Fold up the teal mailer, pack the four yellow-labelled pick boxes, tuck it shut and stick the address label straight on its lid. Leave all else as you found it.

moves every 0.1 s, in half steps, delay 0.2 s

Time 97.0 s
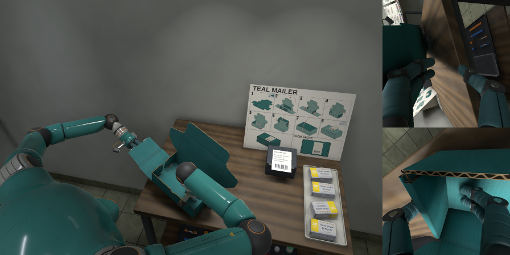C541 R495740417518597518427501568050t500465645i512531646m488534647e528678344 L435737473567550445471586542040t500529646i512473647m488472646e336692464

R494506509484500509500i500508502
R497514505i500509502
R497522503i500510502
R500528500i500512502
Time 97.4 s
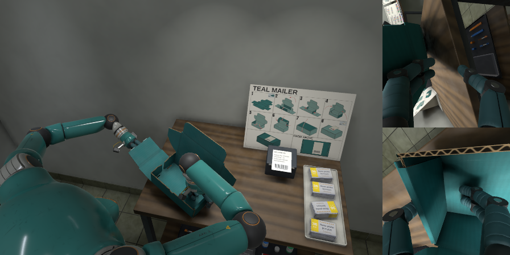C541 R494741418512599506427505568050t500465645i512530646m488534647e525677350 L435737473567550445471586542040t500529646i512473647m488472646e336692464

R500530500498502500500 Lm500499501
R500522500i500513502
Ri500515503 Lm500498501
R503520497i500517504
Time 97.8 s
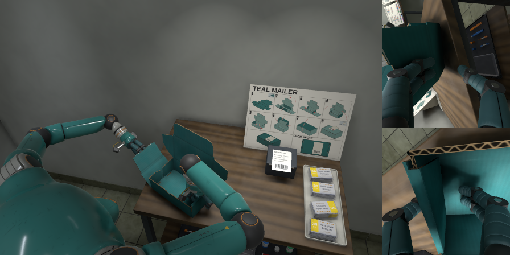C541 R494743419511599506427504569049t500465645i512529645m488534647e525679351 L435737473568550445471586542039t500529646i512473647m488473647e336692464

R503520497499500496500i500518504
Ri500519504 Lm500499500
Ri500520504
Ri500521504 L502496499
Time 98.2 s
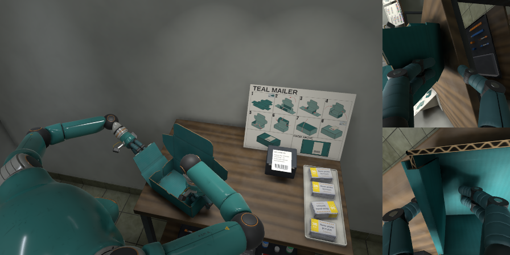C541 R494743419511599506427503568049t500465645i512529644m488534647e525679350 L435737473568550445471586542040t500529646i512473647m488472647e336692464

Ri500522504 L504484482500496500500m500498499
Ri500523504 L510470467500492500500
Ri500524504 L519466461
Ri500525504 L530468466m500499500
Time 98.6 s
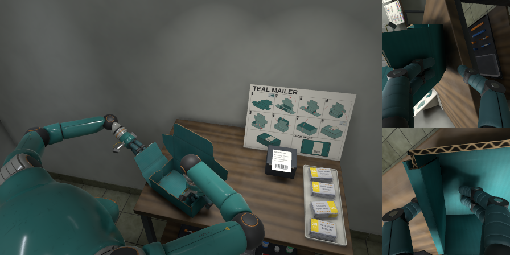C541 R494743419511599506427503568050t500465645i512529645m488534647e525679350 L436735470569550447470586541040t500529646i512473647m488473647e335691464

Ri500526504 L533476475492500492500t500495499i500504499m500503500
Ri500526504 L529486480484502482500t500488497i500509498m500508499
Ri500526503 L524494483479504475500t500482494i500514496m500513497
Ri500527503 L524496485478506472500t500502501i500499501m500499501e523552483
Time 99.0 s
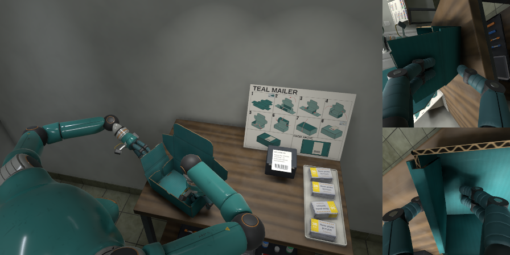C541 R494743418511599506427503568050t500465645i512530646m488534647e525679350 L442729463571545446473589537036t500527645i512474646m488474646e333690464

L522498485476506472500i500494502m500494502
Ri500528502 L523498483475504474500t500512503i500491502m500489503
Ri500528502 L523502481480504479500t500514501i500484501m500482501
Ri500529502 L525500481487502485500t500504500i500492500m500489501e526548477
